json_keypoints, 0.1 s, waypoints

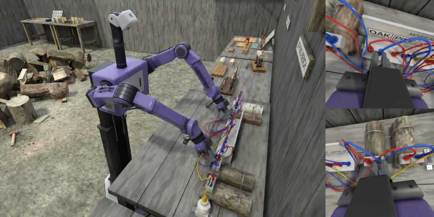R 689 -152 133, 61 8 -79, 12 -99 0, 11. L 670 311 100, 61 5 -79, 8 -100 0, 12. Base. Camera 821 -894 883, -41 74 -53, 88 47 -2
{"right": {"points": [615.8, -161.4, 227.6, 687.3, -136.7, 133.1, 691.1, -167.6, 133.1]}, "left": {"points": [596.5, 305.2, 194.3, 671.5, 295.1, 99.8, 669.0, 326.5, 99.8]}, "base": [0.0, 0.0, 0.000]}

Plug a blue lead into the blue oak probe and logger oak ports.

{"right": {"points": [625.9, -155.4, 224.3, 698.0, -136.1, 129.8, 700.5, -156.0, 129.8]}, "left": {"points": [608.4, 299.8, 191.1, 683.0, 295.5, 96.7, 681.4, 315.5, 96.6]}}
